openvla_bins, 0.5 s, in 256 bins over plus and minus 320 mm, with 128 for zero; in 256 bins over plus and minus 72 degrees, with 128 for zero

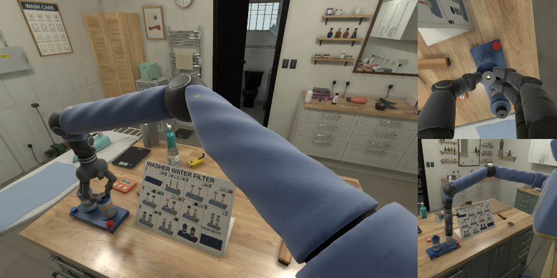R -460 235 817, -1 86 51, -67 38 -64, 19, tips 0 -21 176, 15 20 177, -15 19 177. Base. Camera 780, 0 -86 -51

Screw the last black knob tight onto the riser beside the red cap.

128 128 128 128 132 131 7 128 124 129 128 130 129 128 130 129 128 128 128
